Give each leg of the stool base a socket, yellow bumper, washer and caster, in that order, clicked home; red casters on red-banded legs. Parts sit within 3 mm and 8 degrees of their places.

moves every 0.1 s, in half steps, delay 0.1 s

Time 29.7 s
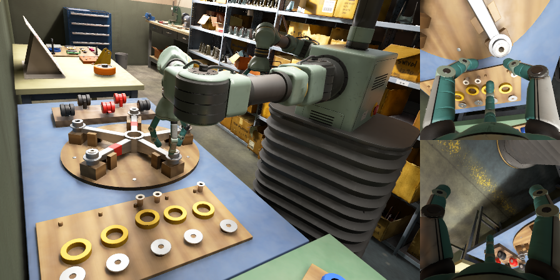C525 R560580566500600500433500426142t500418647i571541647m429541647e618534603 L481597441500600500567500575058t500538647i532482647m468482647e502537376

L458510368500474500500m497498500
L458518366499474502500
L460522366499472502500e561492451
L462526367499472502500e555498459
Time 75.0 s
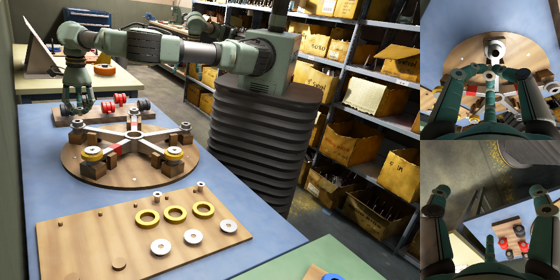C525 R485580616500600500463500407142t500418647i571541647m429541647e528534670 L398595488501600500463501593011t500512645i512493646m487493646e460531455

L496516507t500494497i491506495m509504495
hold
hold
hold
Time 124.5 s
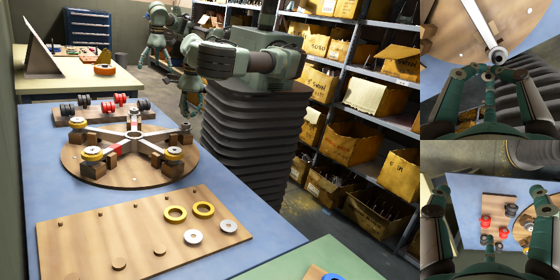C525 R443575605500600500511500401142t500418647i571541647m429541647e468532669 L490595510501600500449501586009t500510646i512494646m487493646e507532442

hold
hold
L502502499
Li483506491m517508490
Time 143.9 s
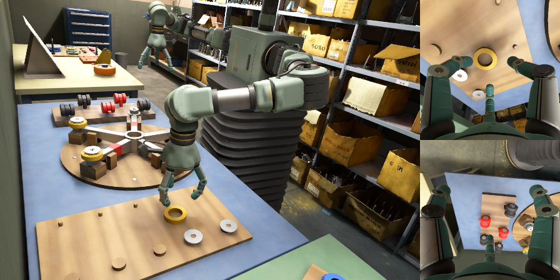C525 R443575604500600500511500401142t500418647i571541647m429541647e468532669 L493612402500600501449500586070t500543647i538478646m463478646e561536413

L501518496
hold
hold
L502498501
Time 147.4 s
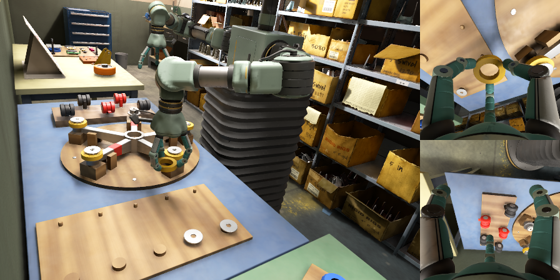C525 R443575605500600500511500401142t500418647i571541647m429541647e468532669 L481600427500600500449500586053t500534646i531482646m471483646e552530415

L448470629
L448474629
L448478629
L447482631m523515490
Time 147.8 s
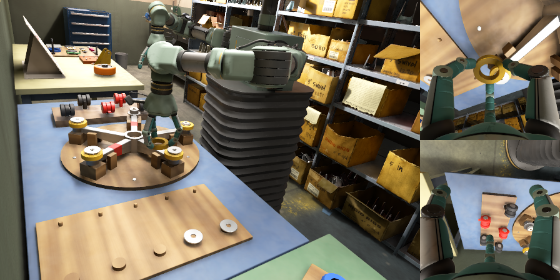C525 R443575605500600500511500401142t500418647i571541647m429541647e468532669 L472595448500600499449500586053t500534646i531482646m471483646e539528420

L447484631
L447486631
L446488628
L446492628
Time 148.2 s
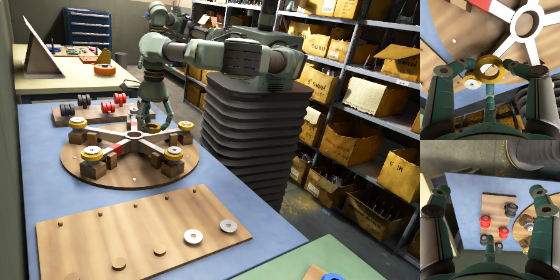C525 R443575605500600500511500401142t500418647i571541647m429541647e468532669 L463593469500600500449500586053t500534646i531482646m470483646e523526429

L446492628
L447496631
L447496631
L447500631
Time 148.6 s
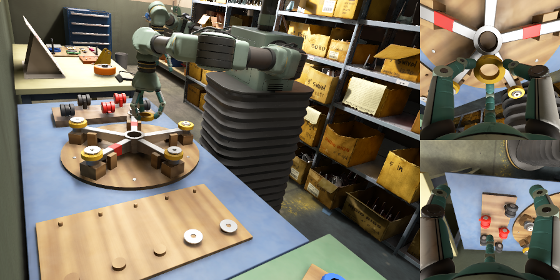C525 R443575605500600500511500401142t500418647i571541647m429541647e468532669 L454592490500600500449501586053t500534646i531482646m470483646e508526442

L448502629
L448504629
L448506627
L448510627
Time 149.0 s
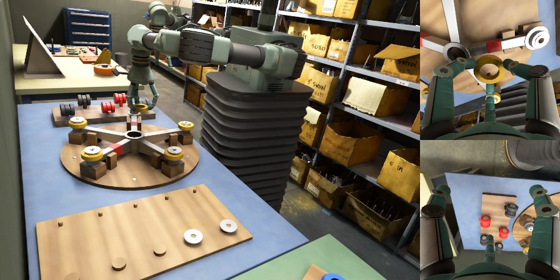C525 R443575605500600500511500401142t500418647i571541647m429541647e468532669 L445593512500600500449501586053t500534646i531482646m470483646e495527459

L449516623
L456522606
L466528584
L479528552
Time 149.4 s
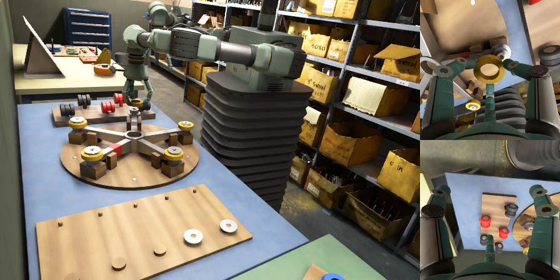C525 R443575605500600500511500401142t500418647i571541647m429541647e468532668 L436596531501600500449501586053t500534646i531482646m470483646e486529480

L492524527
L500514508
hold
hold
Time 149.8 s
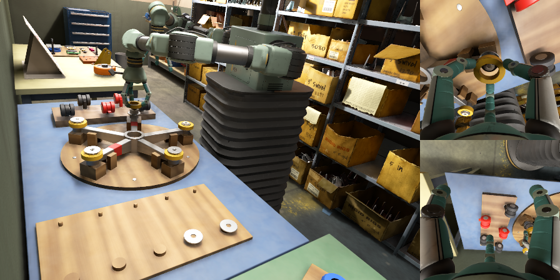C525 R443575605500600500511500401142t500418647i571541647m429541647e468532668 L434600536500600500449500586053t500534646i531482646m470483646e484533487

L502498499
Li477515490
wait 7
L505496497
hold
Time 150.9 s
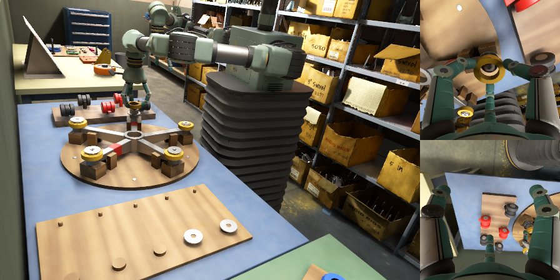C525 R443575605500600500511500401142t500418647i571541647m429541647e468532668 L434600536500600500449500586053t500534646i531482646m470483646e484533487

hold
L503496497
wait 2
L504500499
L504504499501500502500
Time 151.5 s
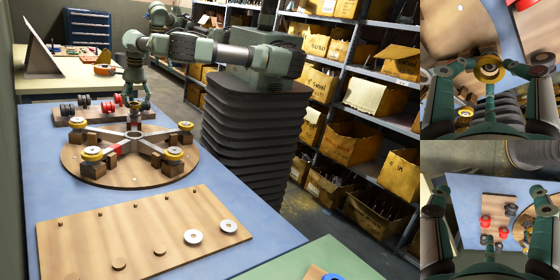C525 R443575605500600500511500401142t500418647i571541647m429541647e468532668 L434600536500600500449500586053t500534646i531482646m470483646e484533487

L504508499
L504510499
L504512499
L504512499
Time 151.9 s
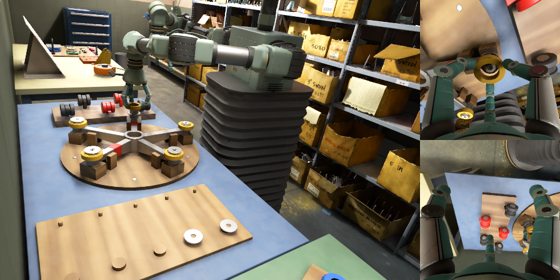C525 R443575605500600500511500401142t500418647i571541647m429541647e468532668 L434602536499600500449499586053t500534646i531482646m470483646e485534486

L504514499
L502512501
L502514499
L502518499
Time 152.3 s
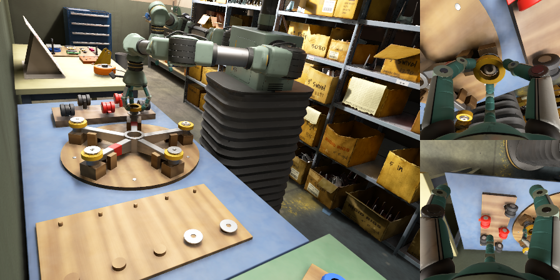C525 R444575605500600500511500401142t500418647i571541647m429541647e468532668 L434603536499600501448499586053t500534646i531482646m470483646e485535486

L502496499t500482495i476516490m522516490
L502496499
hold
hold
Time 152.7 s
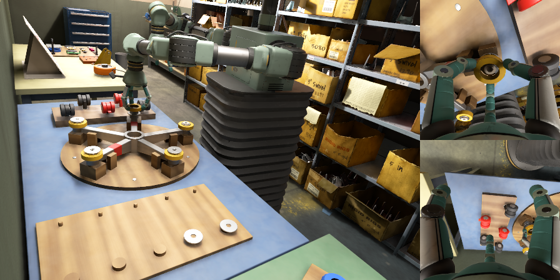C525 R443575605500600500511500401142t500418647i571541647m429541647e468532668 L434603536499600501449499586053t500535646i530482646m470484646e485535486

Lt500480493i478514490m523514490
hold
hold
hold
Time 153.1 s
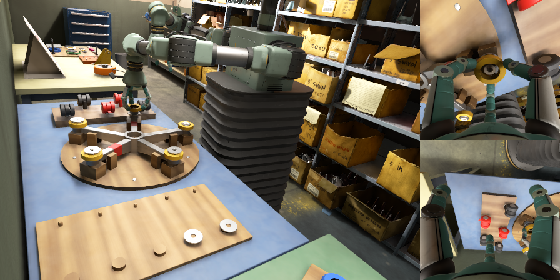C525 R443575605500600500511500401142t500418647i571541647m429541647e468532668 L434603536499600500449499586053t500535646i530483646m470484646e484535486

hold
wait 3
L504498499499500502500
L502500499
L502504499
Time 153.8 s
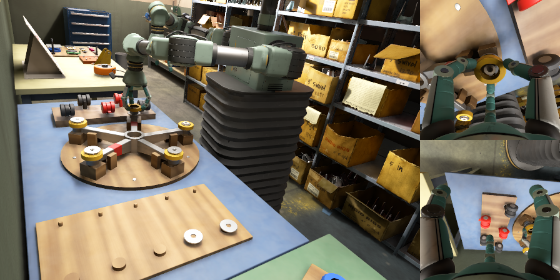C525 R443575605500600500511500401142t500418647i571541647m429541647e468532668 L434603536499600500449499586053t500535646i530483646m470484646e484535486

L502508499
L504512499i478515490m523513490
L504512499
L502512499
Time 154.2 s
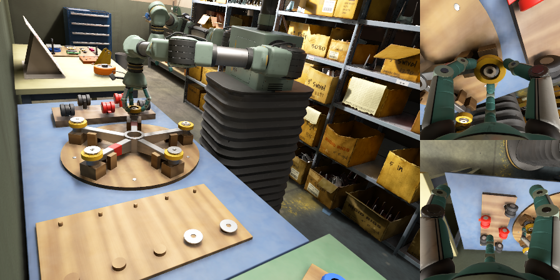C525 R443575605500600500511500401142t500418647i571541647m429541647e468532668 L434605536498600500449499586053t500535646i530483646m470484646e484536486

L502512499
L502512499
L504512499
hold
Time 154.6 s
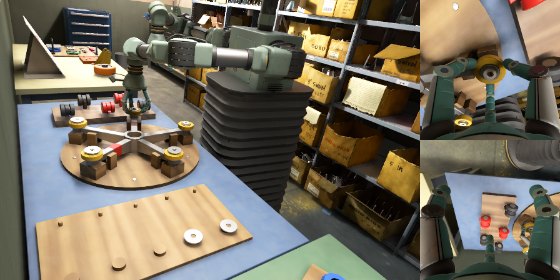C525 R443575605500600500511500401142t500418647i571541647m429541647e468532668 L434607536498600500449499586053t500535646i530483646m470484646e484537486

L502498499
hold
hold
hold
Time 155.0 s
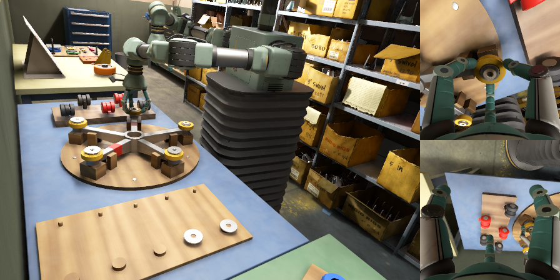C525 R443575605500600500511500401142t500418647i571541647m429541647e468532668 L434607536498600500449499586053t500535646i531483646m470484646e484537486

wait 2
Li479515490m521514491
Lt500491498i489507497m511507497
Lt500501500i500500501m500500501
Lt500502500i501499500m499499500
Lt500503500i502499500m498499500
Lt500503500i503498500m497498500
L504498499t500504500i504498500m496497500
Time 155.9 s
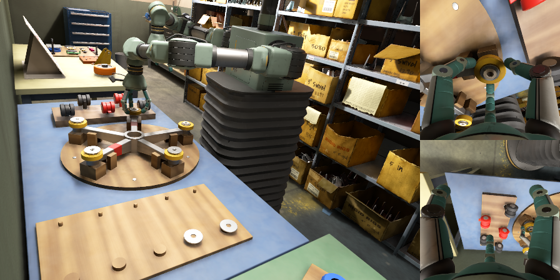C525 R443575605500600500511500401142t500418647i571541647m429541647e468532668 L434607536498600500449499586058t500538646i532482646m468482646e484537486

Li503498500m496497500
hold
Li501499500
hold
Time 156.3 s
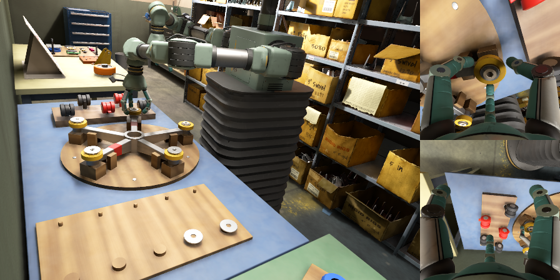C525 R443575605500600500511500401142t500418647i571541647m429541647e468532668 L434607536498600500449499586066t500541646i536480646m465480646e484537486

L502484499
L502464499t500499500i499500500m501500500
L511446484t500495500i496502500m504502500
L521438460
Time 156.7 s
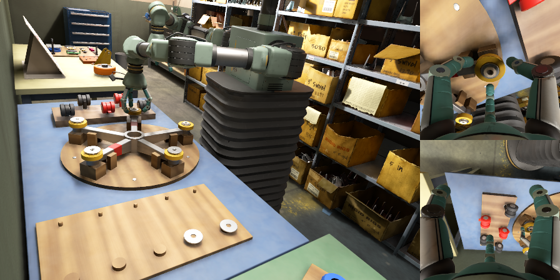C525 R443575605500600500511500401142t500418647i571541647m429541647e468532668 L434605536498600500449499586066t500541646i536479646m464479646e484536486

L537444425t500499500i499500500m501500500
L550456396t500494499i492504499m508505499
L561470378t500499500i499500500m501500500
L566478369t500492498i490506497m509506497
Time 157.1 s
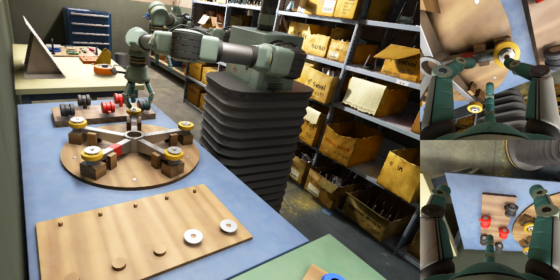C525 R443575605500600500511500401142t500418647i571541647m429541647e468532668 L438597527498600500449499586058t500537646i532481646m468481646e488529475

L566484367t500502501i502499501m498499501
L566488367m498499501
L564492366t500504501
L564496366i502499500e581504396
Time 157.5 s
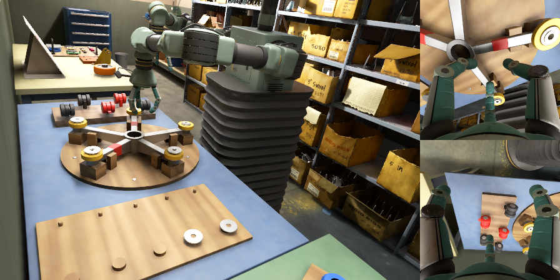C525 R443575605500600500511500401142t500418647i571541647m429541647e468532669 L448594505498600500449499586053t500535647i529483646m470483646e498526454

L564498366e585504403
L566500367
L566502367
L566502367501500498500
